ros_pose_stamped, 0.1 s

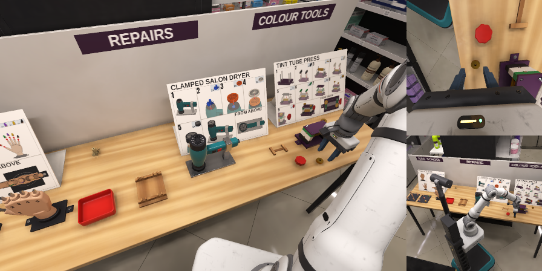R 565 -183 66, -1 0 -100, 82 57 -1, 42. Base. Camera 0 170 669, 65 17 -74, 25 -97 0
pose: {position: {x: 0.5650, y: -0.1832, z: 0.0660}, orientation: {x: -0.462, y: -0.887, z: 0.003, w: 0.003}}
gripper: {position: 0.0420}
base: {forward: 0.0000, left: 0.0000, turn_left: 0.000}

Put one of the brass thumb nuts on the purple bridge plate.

pose: {position: {x: 0.5664, y: -0.1839, z: 0.0597}, orientation: {x: -0.462, y: -0.887, z: 0.004, w: 0.003}}
base: {forward: 0.0003, left: 0.0000, turn_left: 0.000}
